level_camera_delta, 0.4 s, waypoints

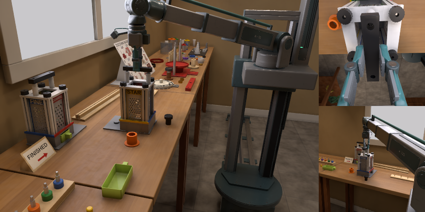R -83 242 1023, 0 100 0, 22 0 97, 21. Base. Camera 508, 1 37 93, 100 -2 0

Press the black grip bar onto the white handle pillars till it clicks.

R500509500500500500491
